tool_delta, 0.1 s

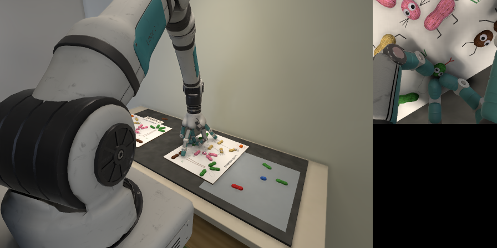R 52 438 722, 7 100 -7, -70 10 71, 12, tips 0 -15 133, 104 -34 136, 8 12 133, -8 10 132, -104 -34 137. Base. Camera 453, 1 43 90, 100 -3 0

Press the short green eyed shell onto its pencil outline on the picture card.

R500500500500500500503t500499500i501500500m501502500r499502500l498500499 B500500500
